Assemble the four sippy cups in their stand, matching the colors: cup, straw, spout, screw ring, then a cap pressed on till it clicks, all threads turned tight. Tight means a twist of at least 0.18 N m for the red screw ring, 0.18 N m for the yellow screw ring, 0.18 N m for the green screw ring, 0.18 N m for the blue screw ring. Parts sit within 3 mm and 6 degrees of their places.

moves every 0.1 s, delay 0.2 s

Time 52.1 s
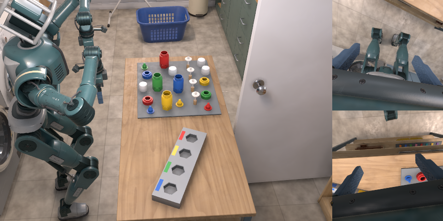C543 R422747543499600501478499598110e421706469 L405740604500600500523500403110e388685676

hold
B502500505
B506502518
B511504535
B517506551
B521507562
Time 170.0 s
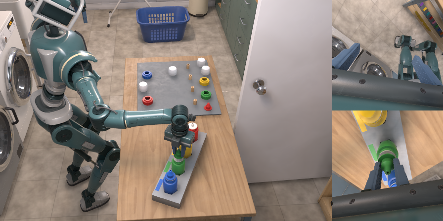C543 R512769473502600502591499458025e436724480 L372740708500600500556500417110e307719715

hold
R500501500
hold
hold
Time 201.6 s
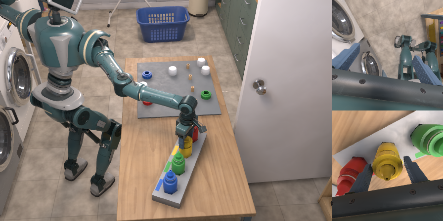C543 R520777497501600502454502411066e453723530 L320740727500600500586500449110e258719706

R500500500500445500500
R500500500500445501500
R500500500500444501500e502502500
R500500500501444500500
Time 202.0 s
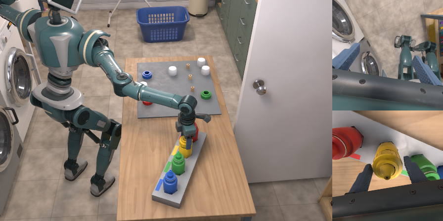C543 R520777497501600502533501406066e452723530 L320740727500600500586500449110e258719706

R500500500501444500500
R500500500500445500500
R500500500500445500500
R500500499500444500500e502502499
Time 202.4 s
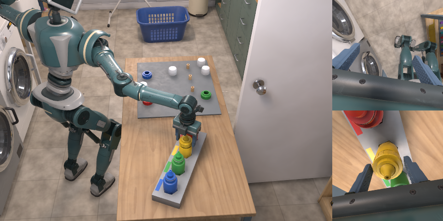C543 R520777497501600502591500459066e453723530 L320740727500600500586500449110e258719705

R500500500500444500500
R500500501500447501500
R499500500500458501500
R500500500501472500484
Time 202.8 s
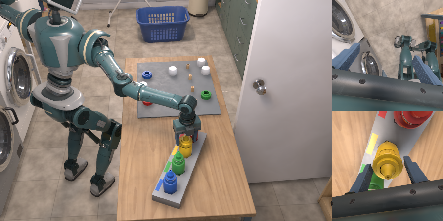C543 R520777497502600502592498538066e452723530 L320740727500600500586500449110e258719705

hold
R500500500500498500500
hold
hold
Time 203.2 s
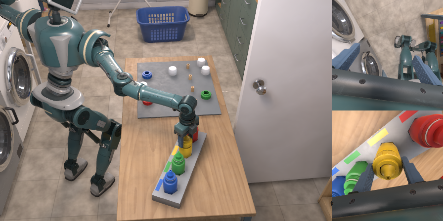C543 R520777497501600502568497574057e453723530 L320740727500600500586500449110e258719706

R500500500500514500500
R500500500500528500490e500502500
R500500500500541500500
R500500500500550500500
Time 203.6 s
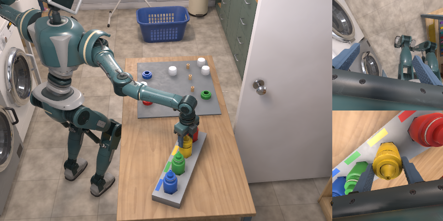C543 R520777497501600502573498568056e453723530 L320740727500600500586500449110e258719706

R500500500499555500500
R500500499499557500500e500503499
R500500499499557500500
R500501499499557500500
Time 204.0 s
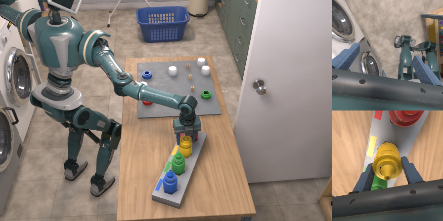C543 R520777497501600502600499507056e453723530 L320740727500600500586500449110e258719706

R500500499499557500500
R500500499499557500500
R500501499499556500500e498502499
R499501499499556500500
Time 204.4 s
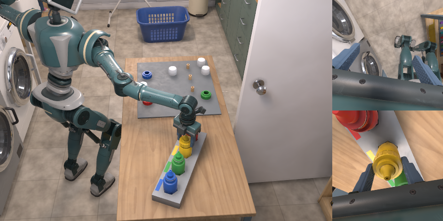C543 R520777497501600503572501431056e453723530 L320740727500600500586500449110e258719706

R499500499499557500500
R500501499499557500500
R500501499499557501500e500501500
R500501499499555501500
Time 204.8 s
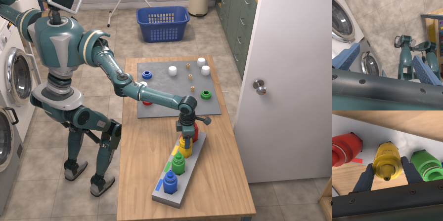C543 R520778497501600503499503400056e453724530 L320740727500600500586500449110e258719706

R499501499499545501500
R499500500499533501500
R499500500499522501500
R499500499499514501500
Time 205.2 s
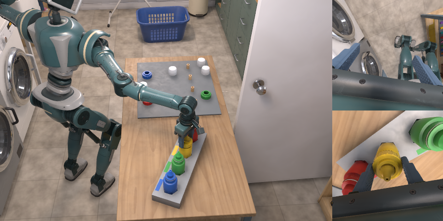C543 R521778497502600503430503428056e453724530 L320740727500600500586500449110e258719706

R499500499499510501500
R499500499499510501500
R499500500499510501500
R499500499499509501500
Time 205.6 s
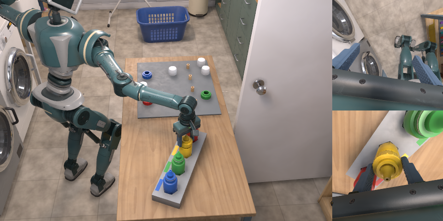C543 R521778497502600503415503448056e453723530 L320740727500600500586500449110e258719706

R499500499500509501500e501502500
R499500499500510501500
R500500500500499500500
hold
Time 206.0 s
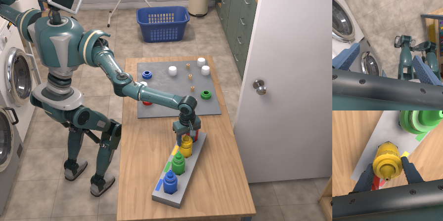C543 R520778497502600503409503459056e452724530 L320740727500600500586500449110e258719706

hold
hold
hold
R500500500500500500513
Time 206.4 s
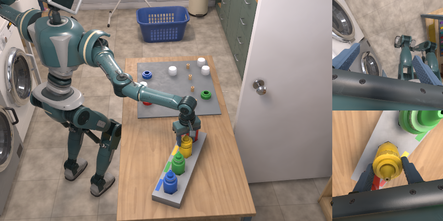C543 R520778497502600503409503458056e452724530 L320740727500600500586500449110e258719706

hold
hold
hold
R500499500
R500492500
